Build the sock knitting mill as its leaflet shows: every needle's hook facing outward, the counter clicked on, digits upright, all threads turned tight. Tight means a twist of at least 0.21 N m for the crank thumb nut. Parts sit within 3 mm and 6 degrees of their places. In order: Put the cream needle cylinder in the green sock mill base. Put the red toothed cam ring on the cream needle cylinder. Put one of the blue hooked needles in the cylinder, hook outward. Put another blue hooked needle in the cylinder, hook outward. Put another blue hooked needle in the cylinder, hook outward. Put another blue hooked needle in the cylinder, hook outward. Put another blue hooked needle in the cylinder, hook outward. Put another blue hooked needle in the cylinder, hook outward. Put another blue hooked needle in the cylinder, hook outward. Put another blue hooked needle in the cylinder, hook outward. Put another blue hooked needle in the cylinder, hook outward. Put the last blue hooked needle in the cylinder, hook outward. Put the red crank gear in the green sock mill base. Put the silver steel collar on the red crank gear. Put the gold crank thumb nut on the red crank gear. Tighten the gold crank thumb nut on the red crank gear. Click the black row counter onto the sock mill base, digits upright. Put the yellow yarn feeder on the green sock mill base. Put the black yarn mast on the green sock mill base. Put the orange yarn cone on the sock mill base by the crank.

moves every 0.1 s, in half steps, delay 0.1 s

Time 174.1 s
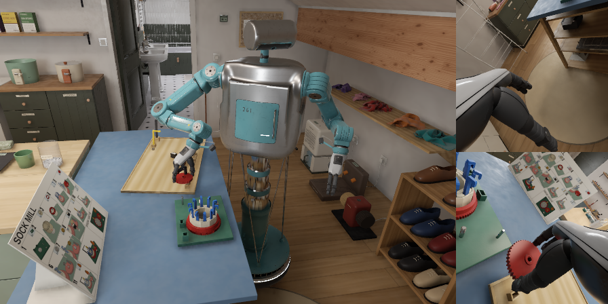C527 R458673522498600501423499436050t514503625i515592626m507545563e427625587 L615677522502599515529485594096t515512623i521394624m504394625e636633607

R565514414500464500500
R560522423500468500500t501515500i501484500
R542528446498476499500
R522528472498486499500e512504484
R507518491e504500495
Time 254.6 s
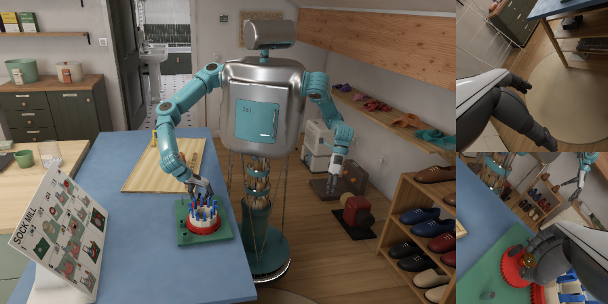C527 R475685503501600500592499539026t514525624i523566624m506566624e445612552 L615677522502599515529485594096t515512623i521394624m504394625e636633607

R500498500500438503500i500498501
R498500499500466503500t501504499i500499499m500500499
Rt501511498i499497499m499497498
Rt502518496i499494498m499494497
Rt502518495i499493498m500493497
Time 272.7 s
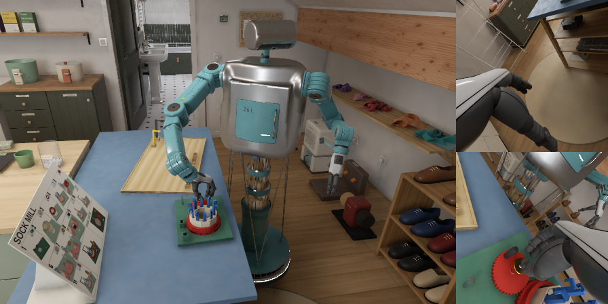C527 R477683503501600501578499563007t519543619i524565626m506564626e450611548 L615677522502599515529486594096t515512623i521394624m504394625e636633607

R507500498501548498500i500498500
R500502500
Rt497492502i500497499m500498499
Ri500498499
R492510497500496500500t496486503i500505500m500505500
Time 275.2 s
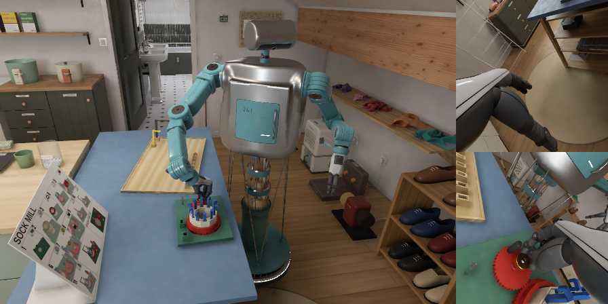C527 R477685502501600500580499560000t519566610i530555625m505538615e451613549 L615677522502599514529486595096t515512623i521394624m504394625e636633607

Rm500496500
Rt501505497i491478490
Rt503505497i496476489m499496498
R497502498500500500500i497477488m498496498
hold
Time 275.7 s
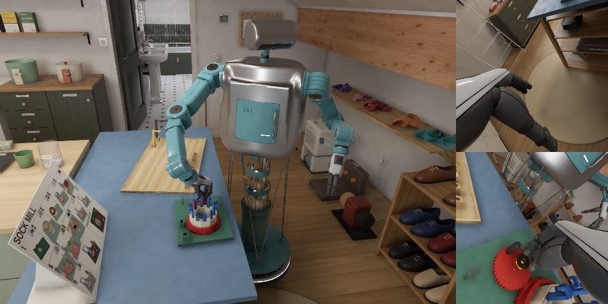C527 R478685502501600500582499558000t517567611i524556625m505537616e450613549 L615677522502599515529486594096t515512623i521394624m504394625e636633607

Rt501505497i496479489m498497498
Rt501504497i498480489m497498498
Rm497499498
R492498497t500499501i500484491m498502500
R495492496t498493505i502489493m498508504
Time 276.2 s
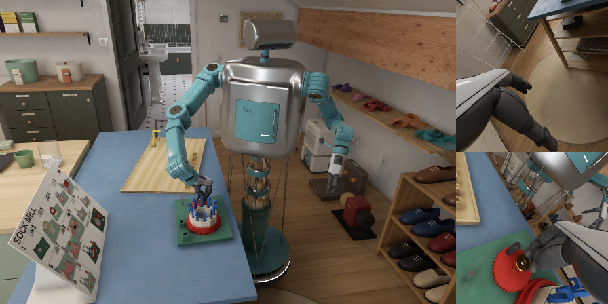C527 R478685503502600500582498558000t519566611i529552623m504537615e449613549 L615677522502599515529486594096t515512623i521394624m504394625e636633607

R495488496t496486508i501493495m497509505
R492484497t493480511i498500499m496510506
R492484497t496482509i498500500m496507503
R500486497t497478507i499507501m498512503
R501490498t497470507i500517503m498522504
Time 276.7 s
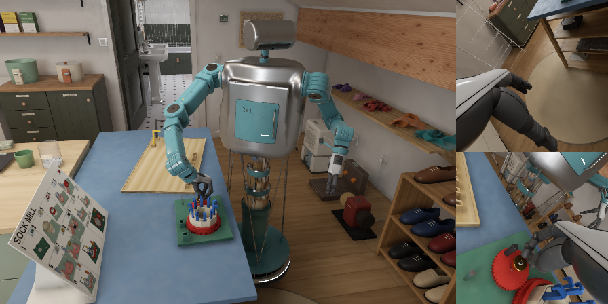C527 R477681502501600500582499558000t515551621i526553622m503548620e447612550 L615677522502599515529485594096t515512623i521394624m504394625e636633607

R498494499t497468506i501520502m497522503
R496498499t499481502m500517502
R494500501500498500500t501492500i499506501m501508501
R494500501t502499499i498501501m502503501
R493500499500498503500
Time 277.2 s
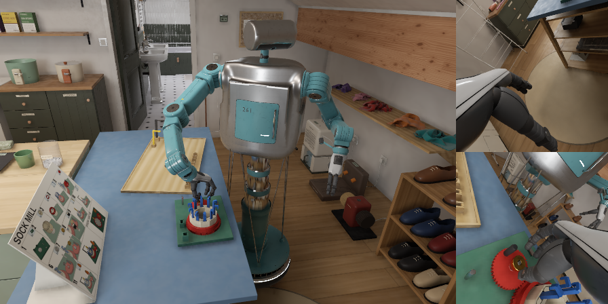C527 R476681502501600500581499558036t513521626i526572625m502572624e447611550 L615677522502599515529485594096t515512623i521394624m504394625e636633607

R493500499500496503500t501501499i498499500m502499500
R494500498i499499500m502499500
R494500498500498500500m502499500
R496498499500498500500t501501500m502500501
R497500500
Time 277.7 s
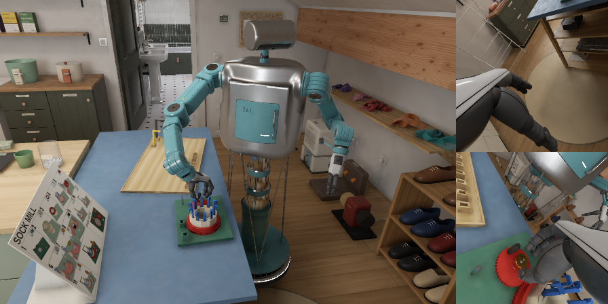C527 R474680502500600500580500560034t514522625i525571625m505571625e448611549 L615677522502599515529485594096t515512623i521394624m504394625e636633607

R497500500i499499501m502499501
Rt501501499m501499500
hold
hold
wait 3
R499504504500494500500
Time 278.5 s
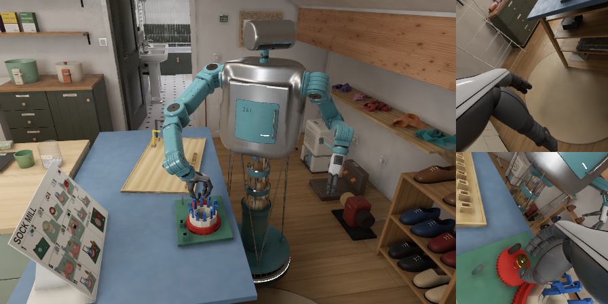C527 R474680502500600500580500560032t515524624i524570626m506570625e448611549 L615677522502599515529485594096t515512623i521394624m504394625e636633607

R498508509500490500500
R499512507
R500516503
R500518500
R500516500t500502500i500496500m500497500
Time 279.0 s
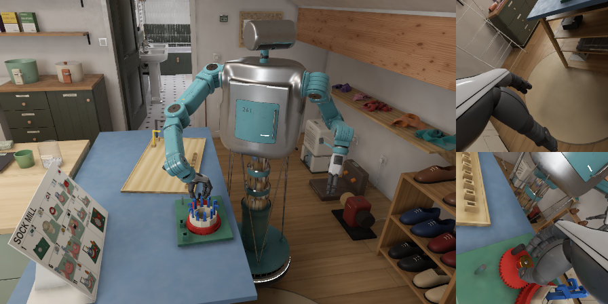C527 R474684503500600500577500564032t515524624i524570626m506570625e449612549 L615677522502599515529485594096t515512623i521394624m504394625e636633607

R500510500t500504500i500494500m500495500
R500506500i500494500m500495500
Rt500503500i500494499m500495500
Rt500498501i500494500m500500499
Rt500504499i500497499m500498499
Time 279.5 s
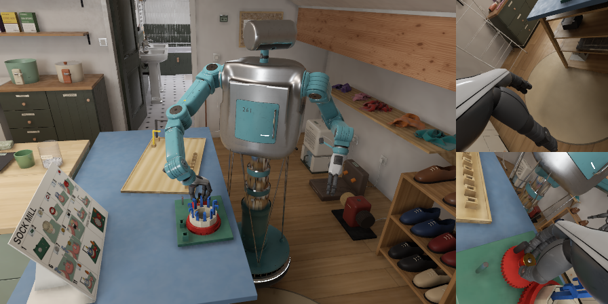C527 R474685503500600500577500564024t515525625i524563626m506566625e450613549 L615677522502599515529486594096t515512623i521394624m504394625e636633607

Rt501515496i499494498m500493497
Rt502524493i498489496m500489496
Rt502517495i498490497m500491497
Rt502515496i498491497
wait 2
R500500500500508500500
R498500499500516500500
R498500499500518500500
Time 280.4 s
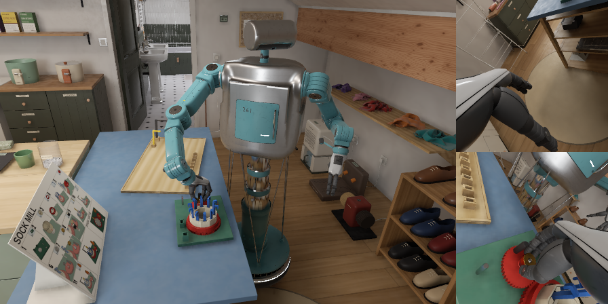C527 R474685503500600500580500560021t514528624i524562625m507565625e449613550 L615677522502599515529485594096t515512623i521394624m504394625e636633607

R500500500500518500500t503518494i499490497m499490496
R500500500500520500500t504521493i498489496m499488495
R500500497500520500500t504523492i498489496m499487495
R500500497500514500500
R501500496500510500500
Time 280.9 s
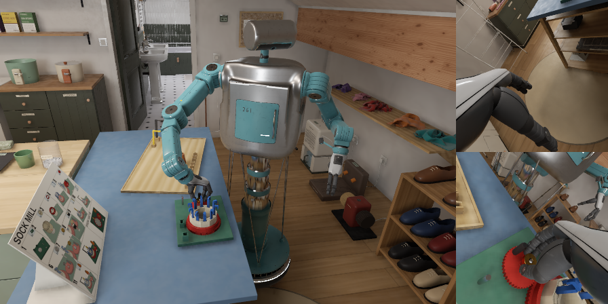C527 R474685503500600501589500546019t515529624i524561625m506566625e445614553 L615677522502599515529486594096t515512623i521394624m504394625e636633607

R501500496498508499500m499486494
R501498496497506500500e490494503
R501498496499506502500e492492501
R501500496500508500500
R501500496498508499500
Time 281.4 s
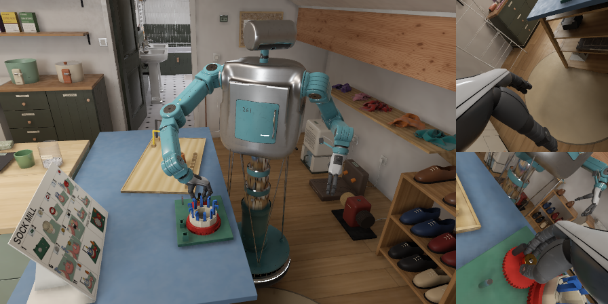C527 R474685503499600501591500541019t515529624i524561625m506566625e442614554 L615677522502599515529486594096t515512623i521394624m504394625e636633607

R501498496498508499500
R501498496500506500500
R502500494500508500500
R502500494500508500500
R501498496497508500500
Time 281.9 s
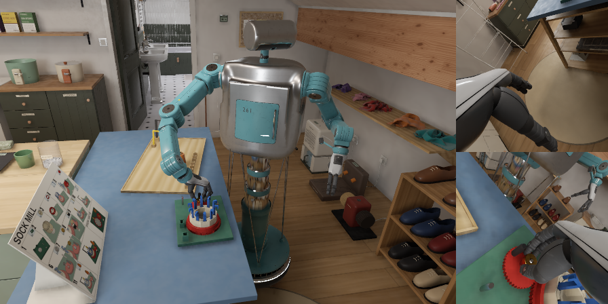C527 R474685504500600501594500535019t514529624i524560625m506566625e441614556 L615677522502599515529486594096t515512623i521394624m504394625e636633607

R501498496497508500500
R502500494498508499500
R501500493500508500500
R501498493500508500500
hold
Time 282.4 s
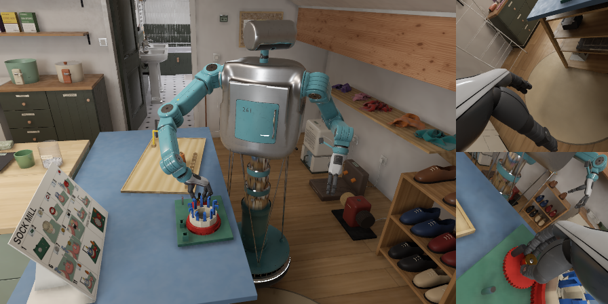C527 R474685504500600501595500530019t513530623i524560624m506567625e440614557 L615677522502599515529486594096t515512623i521394624m504394625e636633607

R502498494498506499500
Rt505521493i498492497m500484493
hold
hold
R501500493499510502500
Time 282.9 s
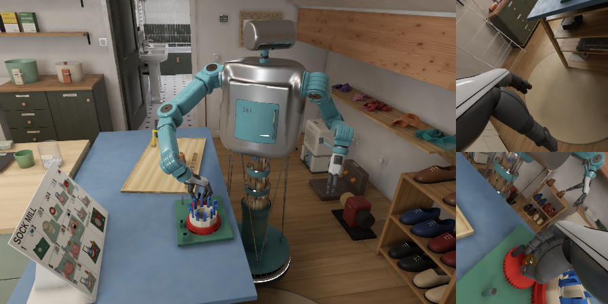C527 R474685504500600501596500528019t513529624i524560624m507566625e439614558 L615677522502599515529486594096t515512623i521394624m504394625e636633607

R501500493499516502500
R501498493498518499500
R502498491498518499500
R502498491498518499500t507521493
R500498490497518500500
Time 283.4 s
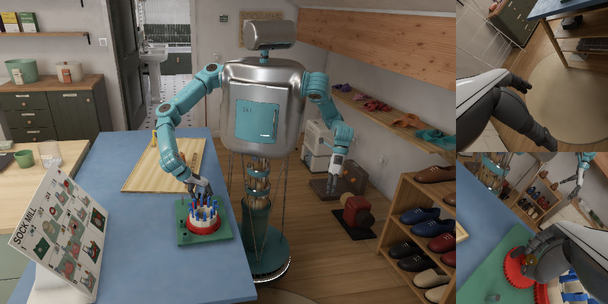C527 R474685504500600501599500513019t513529623i524560624m508567625e436615561 L615677522502599515529486594096t515512623i521394624m504394625e636633607

R500498490497516500500
hold
R500498490498508499500
R499498489497508500500t501521493i498492498m498481492
R499498489497508500500
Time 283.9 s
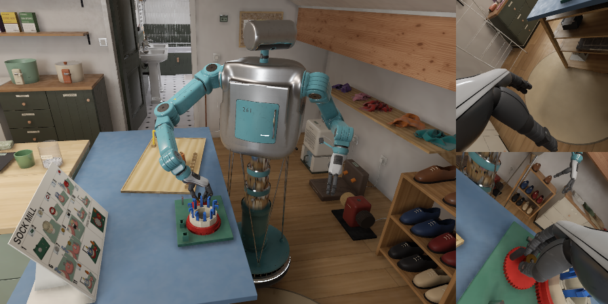C527 R474685504500600501600500507016t519532623i524559624m507566625e434615563 L615677522502599515529486595096t515512623i521394624m504394625e636633607

R498498486499508502500
R498498486
Rt499520493
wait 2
R500502497500500500500
Rt498520493m498481492
hold
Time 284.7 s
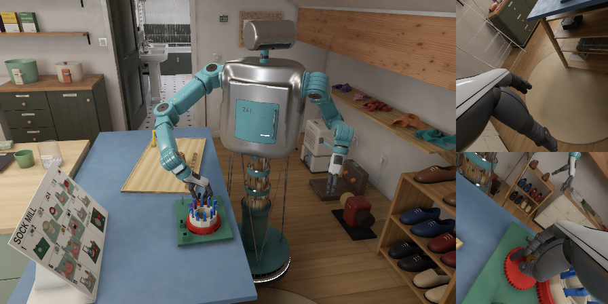C527 R474686504500600502600500505015t518531624i523557624m507566625e434615563 L615677522502599515529486594096t515512623i521394624m504394625e636633607

Ri499495498
R500500500500500500500
hold
Rt499521492i500497499
hold
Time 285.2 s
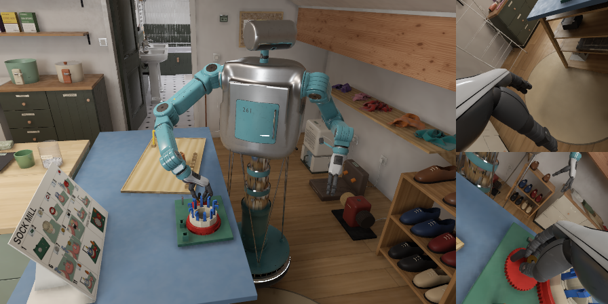C527 R474685505500600502600500505014t516532624i523555624m506566625e434615564 L615677522502599515529486594096t515512623i521394624m504394625e636633607

R500500500
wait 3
Rt499517494i500499500m500484493
Rt499506498i500499500m500494498
Rt500499500i500501500m499500500
Rt500499500m499501500
Rt500499500i500503500m500502500
Rt500499500i500503500m500502500
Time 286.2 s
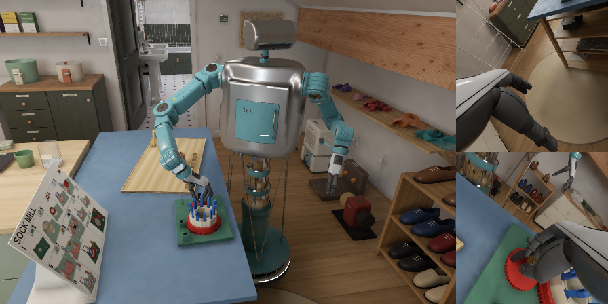C527 R474685505500600502600500505018t516529624i524556624m505567625e434615564 L615677522502599515529485594096t515512623i521394624m504394625e636633607

Rt500496500i500507501m500505500
Rt500494500i500510501m500505500
Rt499495500i500510501m501503500
Rm501499500
hold
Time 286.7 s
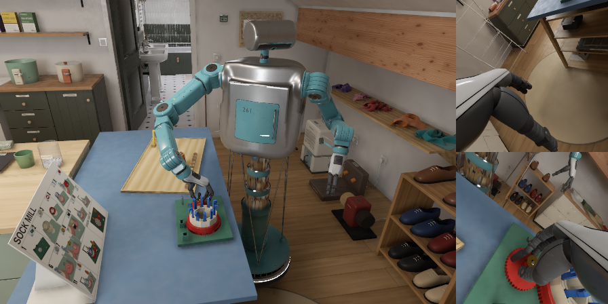C527 R474685505500600502600500505032t515523624i524569625m506572625e434615564 L615677522502599515529485594096t515512623i521394624m504394625e636633607

Rm500498500
Ri500501500
hold
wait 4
R499500489497490500500
R496498479494478501500
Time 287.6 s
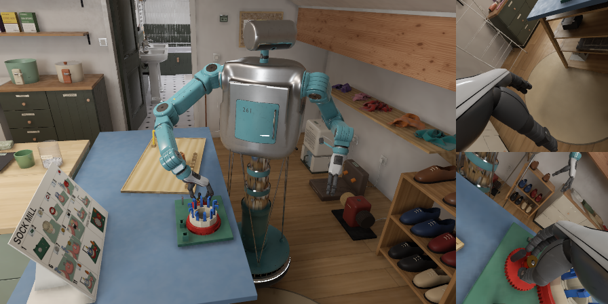C527 R474685503500600500600500510032t515523624i524570625m506570625e434615563 L615677522502599515529485594096t515512623i521394624m504394625e636633607

R498498480496468499500
R499498489498464499500
R499498494500466500500
R500498497499470502500
R500500497499480502500
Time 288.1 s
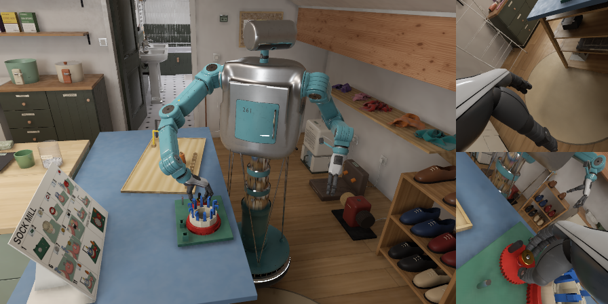C527 R474685501500600498592500538033t515523624i524571625m506570625e443614555 L615677522502599515529485594096t515512623i521394624m504394625e636633607

R500500497499488502500i500499500
R498500499
R498500499i500498500
hold
Rt500504500i500499500m500495500
Ri499500500
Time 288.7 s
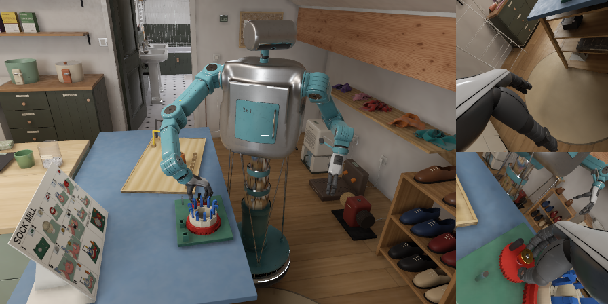C527 R474685501500600498591501541032t515523624i524572626m506569625e444614553 L615677522502599515529485594096t515512623i521394624m504394625e636633607

Ri499500500m500495500
Rt500503501i500499500m501500500
Rm500501500
Rt500503501i500499500
Rt500505500
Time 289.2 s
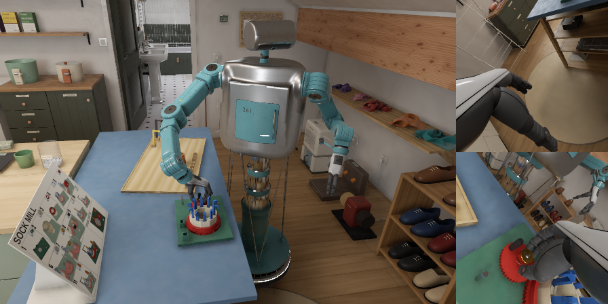C527 R474685501500600498591501541026t515529625i524573626m506568625e444614553 L615677522502599515529485594096t515512623i521394624m504394625e636633607

Rt500506500
Rt500506500m500499500
Rt500505500
Rt500505498i500496499m500497499
Rt501514494i499491498m500492497
Rt502523490i499486497m500488495
Rt503524490i499486497
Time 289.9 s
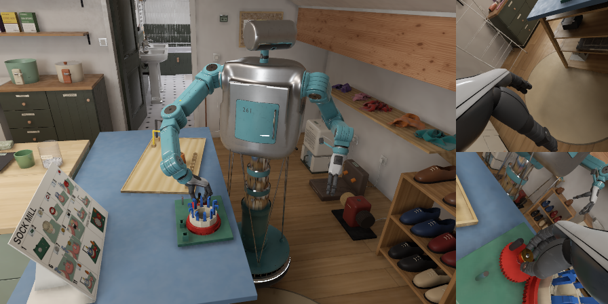C527 R474685500500600498591501541018t515535624i524572625m507565625e444614553 L615677522502599515529485594096t515512623i521394624m504394625e636633607

hold
Rm499490496
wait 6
Rt502512496i499493498m500495498
R500500503500498500500t500501500i500499500m500499500
R500500503502496501500t500499500i500501500m500501500
R501500506503494500500t500499500i500502500m500502500
R502500507503492500500t500499500i500503500m500502500
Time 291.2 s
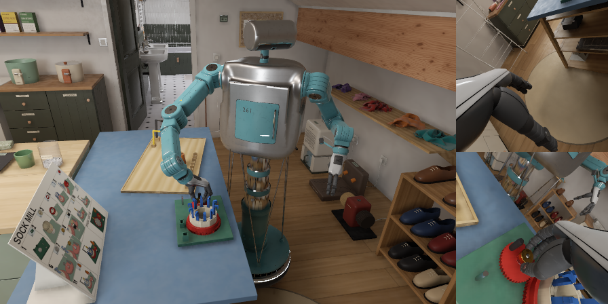C527 R474685501500600499590500544023t514531624i525573625m506567625e445614553 L615677522502599515529485594096t515512623i521394624m504394625e636633607

R502500507503490500500t500499500i500503500m500503500 L500500500
R502500507500492500500t501499499m500503500
R503500505500494500500i500499500m500503500
Rt502501499i500498500m500501500
Ri500496500m500499500
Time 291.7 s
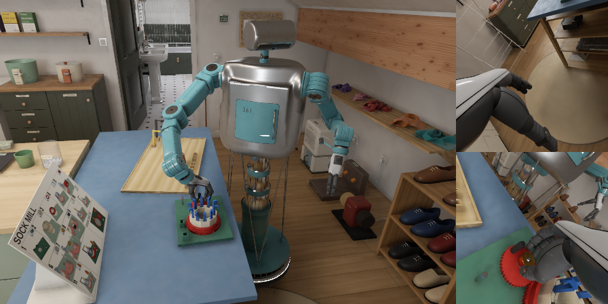C527 R474685502500600500587500549030t514527624i525574625m506570625e446614552 L615677522502599515529485594096t515512623i521394624m504394625e636633607

R500500500t503503499
Rt502500500i499495500m501496501
Rt501499500i499495500
Ri499495500m500496500
Rt500499500i500495500m500494500
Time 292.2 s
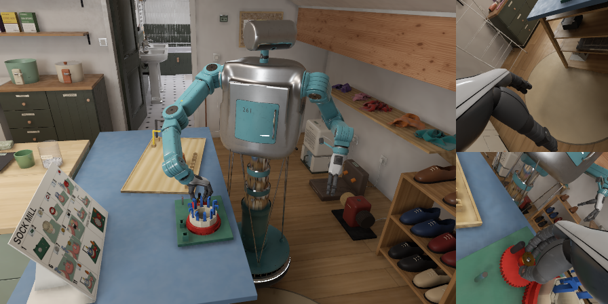C527 R474685502500600500587500549025t515526624i524567625m506566626e446614552 L615677522502599515529485594096t515512623i521394624m504394625e636633607

Ri500495500
Rt501501500i500499500m500499500
Rt501511498i499496499m500496498
Rt502521494i499492497m499492495
Rt503526491i498488496m499488494
Rt503524492
